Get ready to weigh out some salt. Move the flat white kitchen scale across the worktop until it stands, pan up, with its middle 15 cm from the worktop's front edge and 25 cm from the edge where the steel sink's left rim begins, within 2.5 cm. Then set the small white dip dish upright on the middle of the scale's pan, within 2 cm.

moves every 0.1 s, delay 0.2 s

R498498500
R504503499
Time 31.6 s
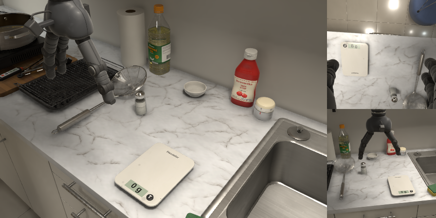C536 R452583388499600499422500563152t500408677i515590678m485590678e395445308

R514511497
R524520496
R530526495
R532531494500500499500
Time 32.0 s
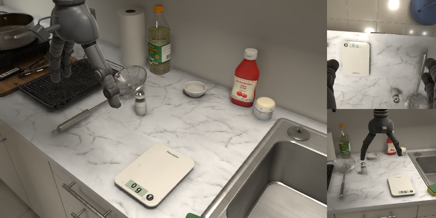C536 R458588387499600499422500563152t500408677i515590678m485590678e400448310

R532533494
R531535495
R530536495e527528510
R529537495e526528510
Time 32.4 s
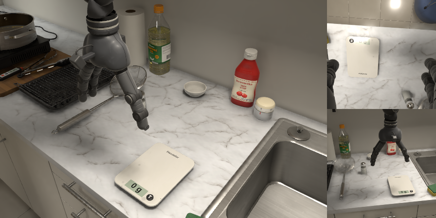C536 R472602385499600499422499563152t500408677i515590678m485590678e411458314

R528538496e526531509
R525540496501500498500e525533508
R522542496
R518540496
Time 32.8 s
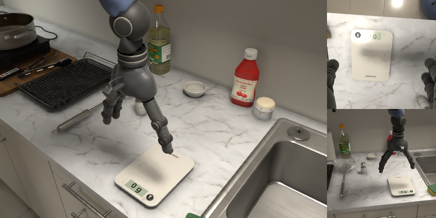C536 R484619384499600499422499563152t500408677i515590678m485590678e421469319

R513537498
R508530499
R503523500
R500513500
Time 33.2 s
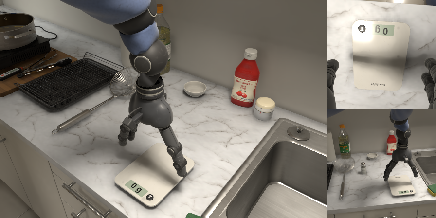C536 R491636383499600500422499563152t500408677i515590678m485590678e428480322

hold
R499499500
hold
hold
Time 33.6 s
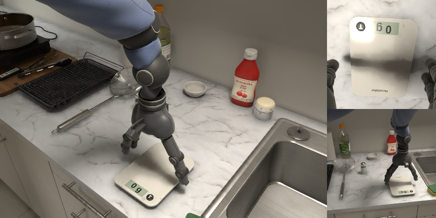C536 R491640383500600500422500563152t500408677i515590678m485590678e429483322

hold
R498498500
R497496501
hold
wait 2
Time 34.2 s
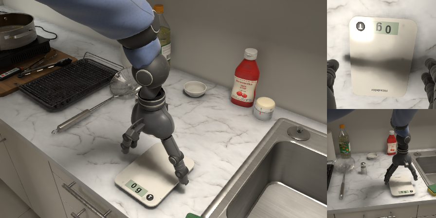C536 R491639383500600500422500563152t500408677i515590678m485590678e429483322

hold
R498499499
R497501499
R497503499500501500500
R497504500
R498503500
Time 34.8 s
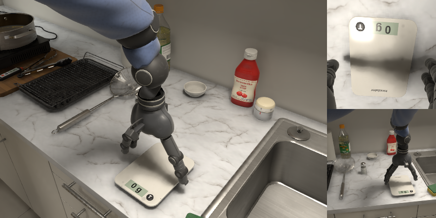C536 R491640383500600500422500563152t500408677i515590678m485590678e429484322

R498503500
R497503499
R497504499
R498504500
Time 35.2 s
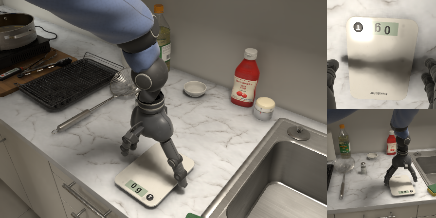C536 R491642383500600500423500563152t500408677i515590678m485590678e430485322

R499504500
R499503500
R498503500
R498503500
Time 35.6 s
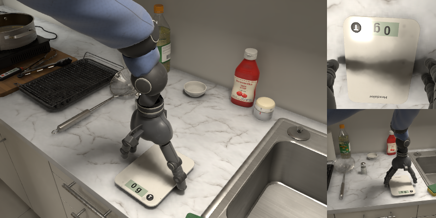C536 R491645383500600500423500564152t500408677i515590678m485590678e431486322

R498504500
R498504500
R498504500
R499503500
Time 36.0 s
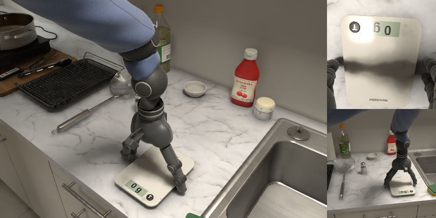C536 R490647383500600500423500563152t500408677i515590678m485590678e431488323

R499503500
R498503499
R498504499
R498498500
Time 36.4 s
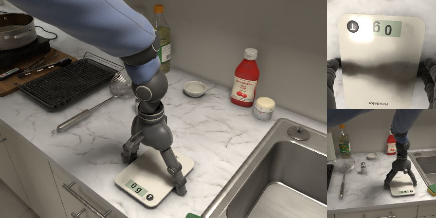C536 R491649383500600500423500563152t500408677i515590678m485590678e432489323

hold
hold
hold
hold
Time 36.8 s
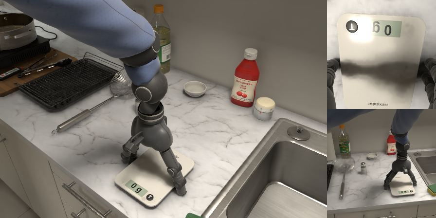C536 R490649383500600500423500564152t500408677i515591678m485591678e432489323

hold
Rt500501500i500499500m500499500
Rt500505500i500495500m500495500
hold
Rt500505500i500495500m500495500
Rt500505500i500495500m500495500
Ri500495500m500495500
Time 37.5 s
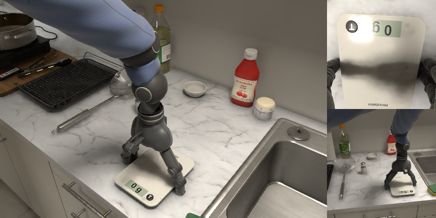C536 R490649383500600500423500563149t500413677i515585678m485585678e432489323

Rt500504500i500495500m500495500
Rt500499500i500494500m500495500
Ri500494500m500495500
Ri500494500m500495500
Ri500494500m500495500
Ri500494500m500494500
Ri500498500m500499500
Rt500510502i500493502m500494502
Rt500517503i500488502m500489502
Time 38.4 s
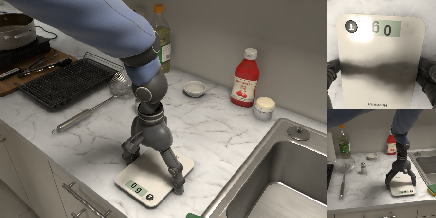C536 R490649383500600500423499563139t500414676i515575677m485575677e432489323

Rt500521504i500483503m500484503
Rm500483502
Rt500520503i500481502m500482502
hold
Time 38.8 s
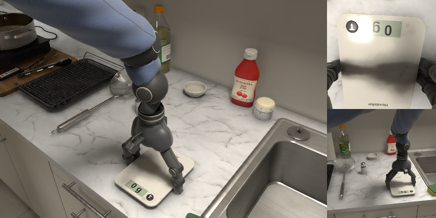C536 R490649383499600500423499563135t500417677i515574678m485575678e432489323

hold
hold
R496493502
R493488506
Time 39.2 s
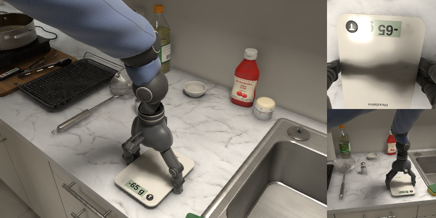C536 R490649383499600501423499564134t500417676i515574678m485574678e432489323

R486485514
R479486522499500499500
R474490528
R473497530
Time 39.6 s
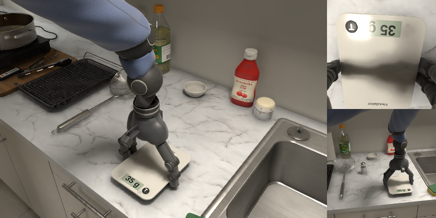C536 R485645388500600500423500564134t500417676i515574678m485574678e431486323

R477504525
R483509517
R490508509
R495505503
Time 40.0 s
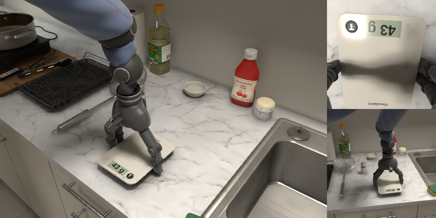C536 R476647398501600499423501564134t500417676i515574678m485574678e433487329

hold
hold
hold
R498500500t500516504i500487502m500488502
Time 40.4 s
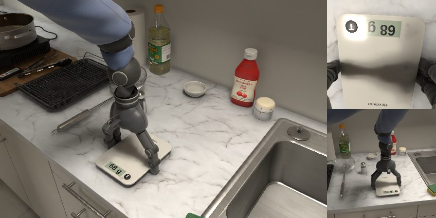C536 R475649399500600500423500564134t500417676i515574678m485574678e434488329

R498499500t500505502i500496501m500496501
Rt500499500i500501500m500501500
R498499500499500498500t500498500i500502500m500502500
Rt500498500i500504500m500504500
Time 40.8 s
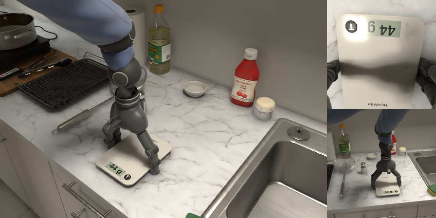C536 R475649399499600500423499563137t500415676i515574678m485575678e434488328

Rt500497500i500505500m500505500
Rt500494500i500516500m500513500
Ri500513501m500510501
Ri500512500m500508500
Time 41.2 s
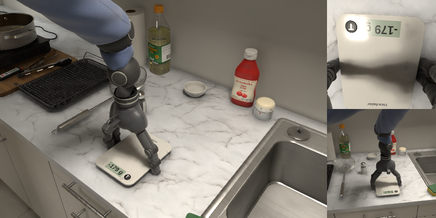C536 R475649399500600500423500563150t500410676i515583678m485582678e434488329

Rt500500501i500507499m500504500
R499497500t500507501i500497500m500496500
R500487501t500514501i500484501m500488500
R501476503t500512500
